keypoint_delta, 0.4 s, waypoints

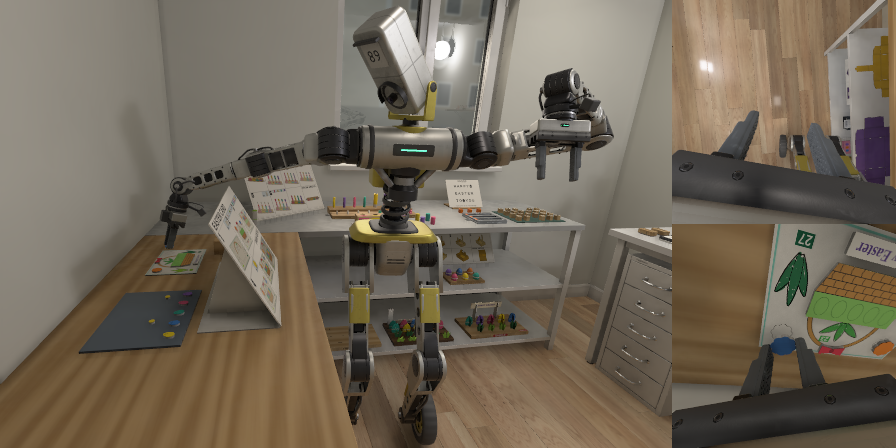R -573 455 1201, -23 96 -17, 58 0 -81, 28. L 506 112 815, -4 94 -34, -99 0 11, 60. Base. Camera 495, 1 29 96, 100 -4 0

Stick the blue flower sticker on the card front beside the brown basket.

R500507500502500496497500504
